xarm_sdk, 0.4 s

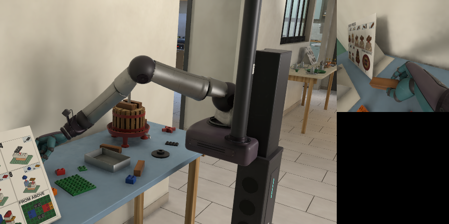R 590 474 74, -24 70 -67, 95 33 0, 12, tips 15 28 124, 15 66 125, 7 44 65, -10 41 57, -22 41 52. Base. Camera -460 1214 620, 52 -81 -27, -83 -56 5
arm.set_servo_cartesian([589.7, 474.2, 73.6, 179.9, -47.9, 109.0])
arm.set_gripper_position(104)
arm.move_thumb(15.0, 28.2, 124.4)
arm.move_index(15.3, 65.7, 125.4)
arm.move_middle(6.6, 44.0, 64.7)
arm.move_ring(-9.9, 41.0, 57.2)
arm.move_little(-21.6, 40.9, 52.2)
base.move(0.0, 0.0, 0.0)

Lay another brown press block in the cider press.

arm.set_servo_cartesian([590.2, 473.5, 77.8, 180.0, -47.8, 109.3])
arm.set_gripper_position(0)
arm.move_thumb(16.2, 43.5, 120.3)
arm.move_index(17.5, 50.8, 121.6)
arm.move_middle(6.7, 45.0, 62.8)
arm.move_ring(-9.8, 42.4, 55.9)
arm.move_little(-21.5, 41.8, 50.6)
base.move(0.0, -0.2, 0.0)
